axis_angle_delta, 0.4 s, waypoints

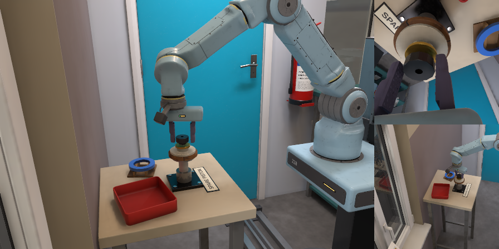R 624 32 140, 1 0 -100, 94 -34 1, 43. Camera 774 805 442, -22 -92 -32, -97 25 -4

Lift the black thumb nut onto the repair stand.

position: -1.4 -1.2 0.0; rotation: 0.00 -0.01 -1.00 54.8
